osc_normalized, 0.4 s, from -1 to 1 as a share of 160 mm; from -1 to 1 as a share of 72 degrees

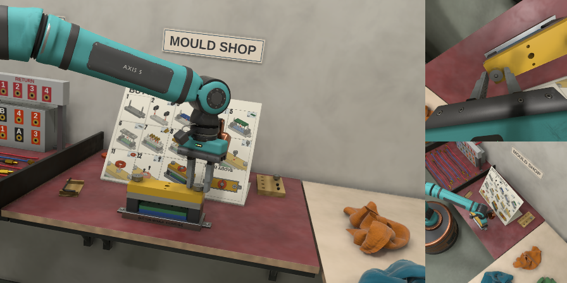R 595 -400 106, 0 0 -100, -8 100 0, 35. Base. Camera -195 -816 444, 87 43 -24, 47 -88 11

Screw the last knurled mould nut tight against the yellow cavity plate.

[-0.001, 0.000, -0.004, 0.001, 0.001, -0.019, 1.00, 0.000, 0.000, 0.000]
